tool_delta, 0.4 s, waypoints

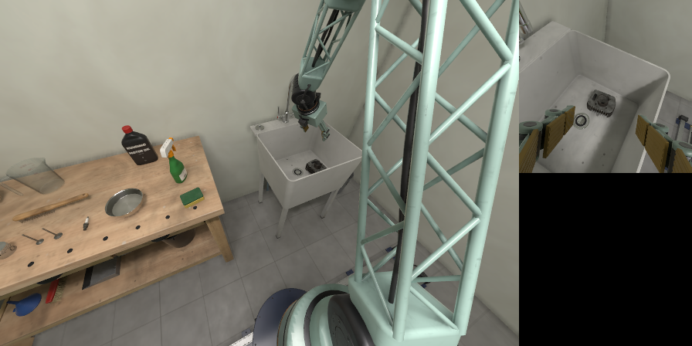R 294 535 775, 40 82 41, 71 0 -70, 104. Base. Camera 1584, 0 74 67, 100 0 0

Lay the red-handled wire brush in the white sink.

R565519413499499500500 B500500500
